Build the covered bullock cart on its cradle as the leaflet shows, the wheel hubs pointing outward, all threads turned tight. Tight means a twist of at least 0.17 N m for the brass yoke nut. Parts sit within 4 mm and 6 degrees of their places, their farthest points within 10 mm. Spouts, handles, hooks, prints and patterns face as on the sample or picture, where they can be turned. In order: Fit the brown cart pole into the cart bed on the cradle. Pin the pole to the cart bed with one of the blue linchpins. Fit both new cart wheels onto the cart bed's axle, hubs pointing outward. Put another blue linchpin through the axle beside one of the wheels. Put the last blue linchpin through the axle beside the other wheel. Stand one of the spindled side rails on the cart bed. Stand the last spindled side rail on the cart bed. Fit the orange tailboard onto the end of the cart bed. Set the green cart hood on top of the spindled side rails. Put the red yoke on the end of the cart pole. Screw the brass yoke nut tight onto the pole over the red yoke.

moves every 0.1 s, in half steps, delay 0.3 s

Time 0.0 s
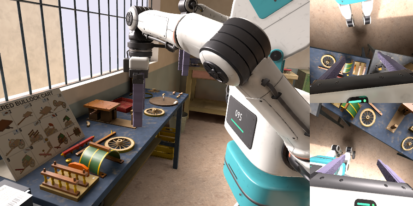C518 R529542485500600500499500600128e595501509 L489562400500600500501500400128e530508338

hold
B500500497
B500500490
B500500480
B500500470
R502500501 L501500503 B500500461
B500500453
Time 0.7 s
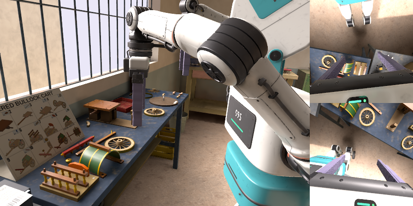C518 R531542487500600500501500600128e597501509 L489562402500600500499500400128e529508339

R502500501 B500500445
B500500437
B500500431
R502500501 L499500502 B500500427
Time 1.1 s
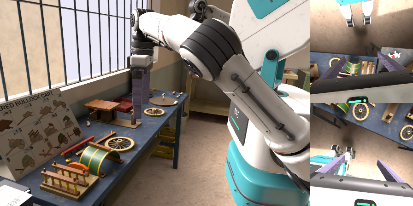C518 R543542494500600500514500599128e609501509 L490562416500600500486500401128e522508348

B500500424
B500500421
B500500420
B500500420
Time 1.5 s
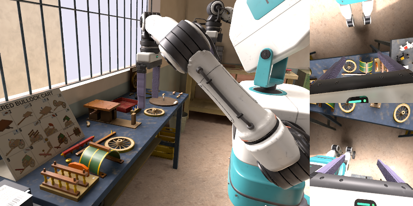C518 R564542504500600499534501594128e631501504 L496562439500600500466500406128e513508364

B500500421
B500500424
B500500428
B500500433
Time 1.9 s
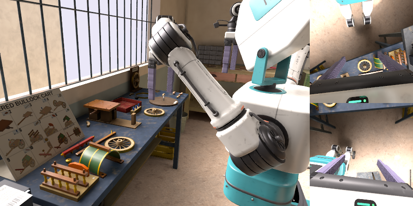C518 R591542510500600499556501583128e656502493 L508562463500600500444500417128e507508386

B500500439
B500500447
B500500455
R497500501 B500500463
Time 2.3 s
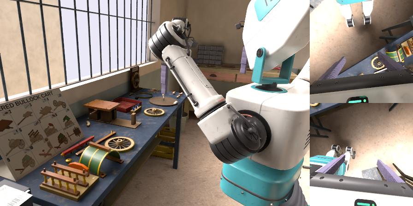C518 R614542509500600500572501569128e675502479 L524562481500600500428500431128e507508407

L499500497 B500500472
B500500482
B500500491
L498500499 B505500492
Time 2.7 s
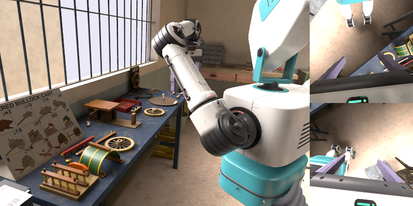C518 R628542506500600500581501559128e685501467 L535562490500600500419500441128e509508420

B516500482
L498502504 B530499467
B543498453
L502502505 B552497442
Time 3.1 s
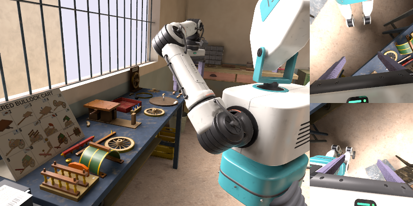C518 R631542506500600500583500556128e687501464 L537561492500600500417500444128e509508424

B558497434
R502500501 B561496430
B562496429
B559496433
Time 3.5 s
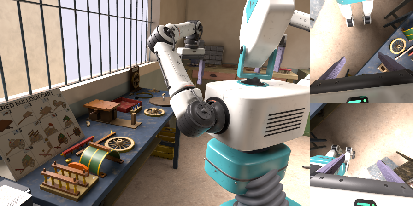C518 R637542517500600500590500543128e686501466 L542561518500600500410500457128e504508450

B553497440
B544498449
B533499462
L499498497 B520499477
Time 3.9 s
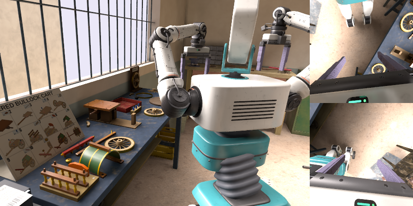C518 R648542530500600500597500523128e686501470 L555562551500600500403500477128e504508492

B508499492
R497498497 L497498497 B504500505
B507501517
B515501528
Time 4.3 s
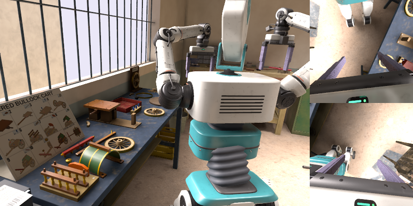C518 R654542535500600499599501513128e686501472 L564562565500600500401500487128e508508516

R498502505 B522501538
B527501547
L497500501 B532501555
B536502563
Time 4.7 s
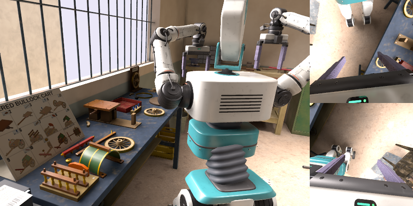C518 R648542543500600500598500519128e684501480 L556561568500600500402500481128e505508516

L497502501 B539502569
B541503574
R497500501 B543503577
R497500501 B544503579
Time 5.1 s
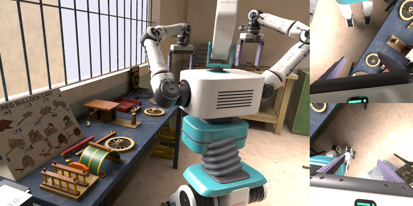C518 R628542569500600500593500536128e675501511 L534561577500600500407500464128e493508517

B543503579
B542503577
B541503574
B539503569
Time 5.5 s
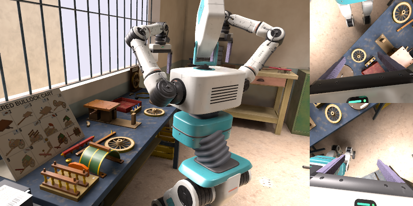C518 R595542596500600499582500557128e655501550 L502562581500600500418500443128e476508513

B535502563
B531502556
B527501548
R503500499 B522501539
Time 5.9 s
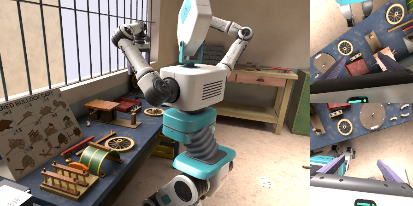C518 R560542614500600499568500574128e627501583 L471562579500600500432500426128e461508507

L502500501 B516500528
B509500517
R504498500 L504498502 B503500507
hold
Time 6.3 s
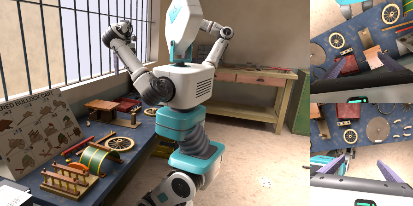C518 R536542620500600499557500582128e605501600 L453562574500600500443500418128e452508500

R503500499
hold
hold
hold
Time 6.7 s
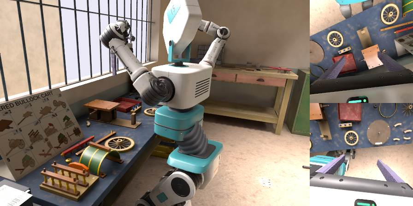C518 R533542621500600500555500583128e601501604 L451561573500600500445500417128e451508499

hold
R506516505e509516519 L497508488500494500497
R514536513e519536537 L493520471500484500486
R528564526 L486538448500470500500
R537586536 L480552426500460500476
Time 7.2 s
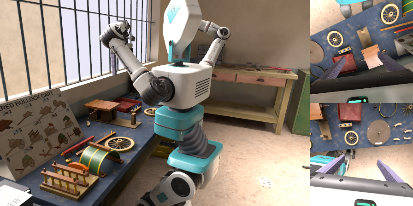C518 R533542621500600500555500583128e601501604 L451562573500600500445500416128e451508499

R543602541 L478560411500452500500
R545606542e548598541 L476564406500448500488e477500404
R546606540e543600532 L478564407498450499500e483502409
R542602538e539586515 L479560410498452499489e487508416
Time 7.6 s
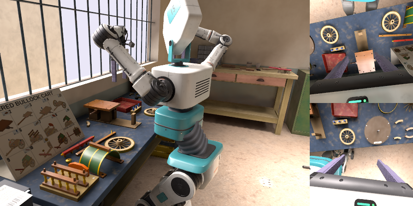C518 R540558627500600499555501583128e608513612 L448571560500600500467500406103e445508487

R540600538e540548485 L478560411498452499500e491514417
R542600538501500498493e540516465 L477562409498452499488e493518418
R526592531501498498500 L476564406500450500500e488532414
R500582520503494499480 L476566406500448500488e477562409
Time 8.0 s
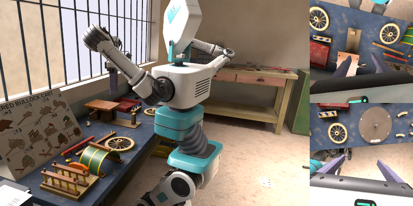C518 R549581636499600499555501583128e618534619 L443585540500600500505500400080e441509467

R462564503503490499500 L474568405498448499500e474586405
R425544486503486499485 L474566405498448499489e484592408
R413530479500486500500 L478558416498454499500e495588417
R420520478500486500500 L483546431498462499500e504576432
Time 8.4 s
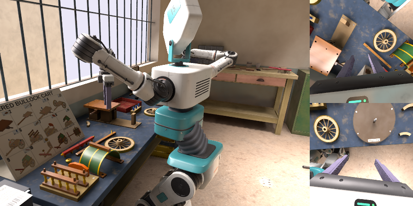C518 R551600641500600499552501585108e623537616 L438599519500600501542501409056e438517447

R428514479500488500500 L485540441497468501500e511562441
R420516478499488502485e388632560 L484542438499466502490e522560442
R398520472499484502500e367596548 L482552426500460500500e532574433
R382520465502480501484e359552536 L482550428498462499496e537572437
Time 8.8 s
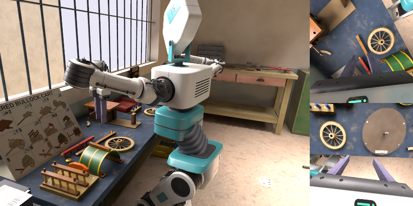C518 R534606637501600500543500590093e609553632 L434611502501600501569500427045e437536429

R379520462502478501500e365522523 L486536448497472501500
R380522464500478500485e380498514 L491520470499484502500
R380524464499480502500e392478507 L497508488
R380524464499480502486e397462500
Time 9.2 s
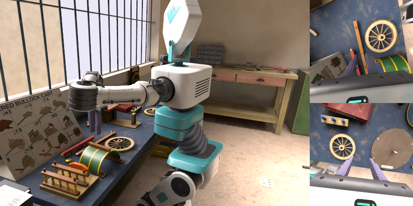C518 R512610630500600500531500595062e582574643 L430621488501600500586500449031e443552415

R385524464499480502500e407458494 L500500500498500499500
R403520472499484502495e422460489
R432514481498488504500e444476488
R461508489498492504500
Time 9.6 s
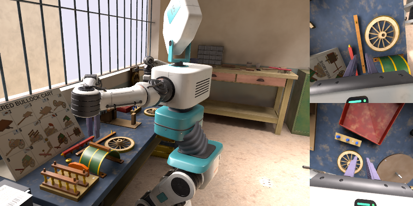C518 R486615623501600500516499599033e556571645 L429623485500600500588500453031e446555411

R483504495 L501498503
hold
hold
hold
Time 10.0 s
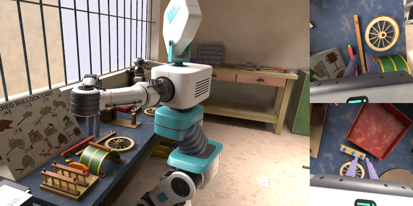C518 R473617619501600500508500600028e543565642 L429623485500600500588500453031e446555412

L500510500
L500522500
L500536500502500501500
L501544498
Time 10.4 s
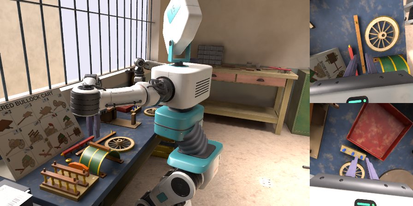C518 R473618619500600500508500600028e542566642 L429623485500600500588500453031e446555412

L501540498
L500530500
L499520502
L498512499
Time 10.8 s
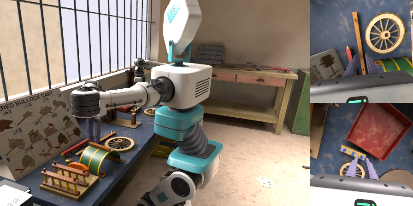C518 R473618619500600500508500600028e543566642 L430631485500600500588500453031e446556412

hold
L500500500
L499500502500500500469
hold
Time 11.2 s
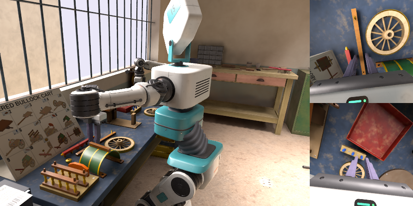C518 R473618619500600500508500600028e543566642 L429635485500600500588500453031e445557412

L500500500
hold
hold
hold
hold
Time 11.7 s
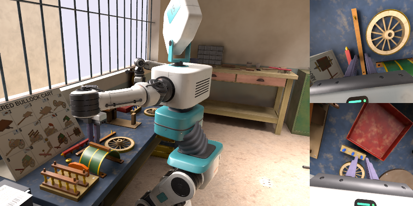C518 R473618619500600500508500600028e543566642 L429635485500600500588500453016e445557412

hold
L502484501
L506468507500504500500
L524458535500522500500
L541452566500542500500
L553450587500554500500
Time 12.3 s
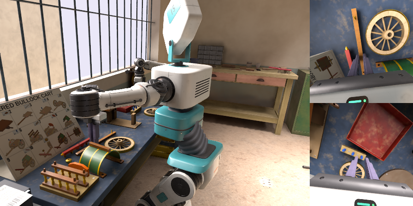C518 R473618619500600500508500600028e543566642 L429634485500600500588500453014e445557412

L563452596500558500500
L565452599501560498500
L564452598501562498500e464438615
L563452600501562498500e476440618
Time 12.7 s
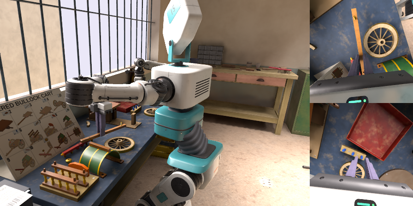C518 R473618619500600500508500600028e543566642 L437624498499600500572500431014e437548423

L563450600501560498500e488448621
L563452600501560498500e497458619
L563456600503560499500e505468616
L564476598503560499500e510484616
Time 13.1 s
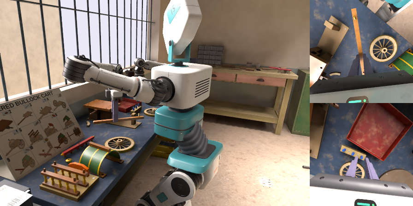C518 R473618619500600500508500600028e543566642 L451613519499600499534500406014e429534449

L560502592501558498500e513500613
L540536572501544498500e509518589
L518560548503526499500
L501552522503512499500
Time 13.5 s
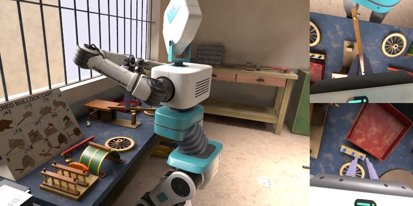C518 R473618619500600500508500600028e543566642 L465605540500600499489499401014e429527475

L492530508
L492512503
hold
hold
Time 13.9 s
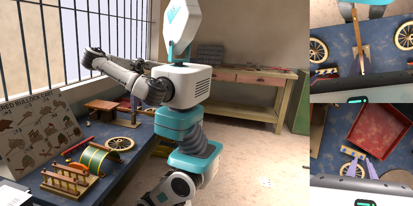C518 R473618619500600500508500600028e543566642 L470614552500600499466500406014e430532490

hold
L498500499
L496500500
L494500499
L491500500
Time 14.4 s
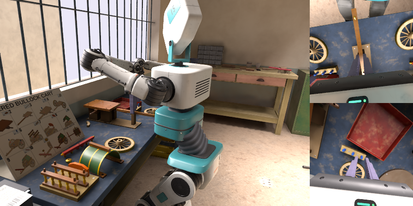C518 R473618619500600500508500600028e543566642 L469616552500600500466500406014e430533490

L488500501
L488500503
L489500504
L489500504
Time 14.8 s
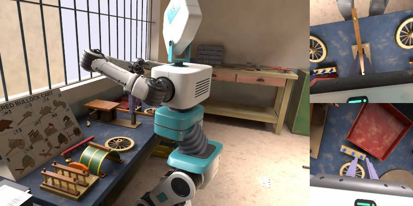C518 R473618619500600500508500600028e543566642 L468616552500600500466500406014e430533489

L489500504
L489500504
L492500503
L495500502
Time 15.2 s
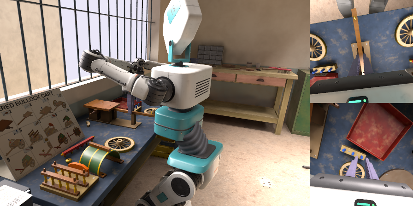C518 R473618619500600500508500600028e543566642 L466616553501600500466500406014e429534489

hold
hold
hold
L496500500
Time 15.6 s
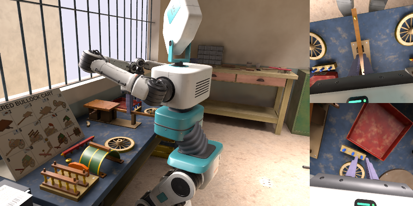C518 R473618619500600500508500600028e543566642 L464616554500600500466500406014e429534489

L489500504
L479500508
L471500511
L464500512
L461500513
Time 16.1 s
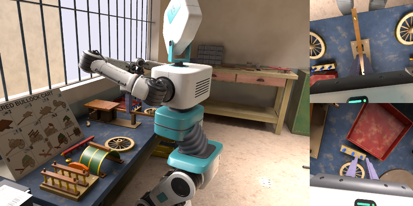C518 R473618619500600500508500600028e543566642 L463616554500600500466500406014e429535488

L461500513
L461500513e500500500
L463500514
L468500514
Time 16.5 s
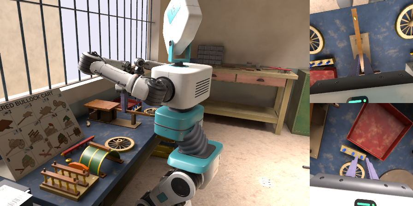C518 R473618619500600500508500600028e543566642 L455616557501600500466500406014e428536488

L476500509
L484500506
hold
hold
